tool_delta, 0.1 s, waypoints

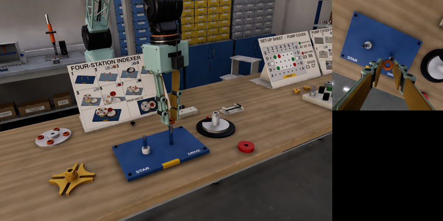R -8 350 702, 0 100 -2, 76 1 65, 31. Camera 494, -3 43 90, 100 6 0

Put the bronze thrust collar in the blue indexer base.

R513512509499502502489
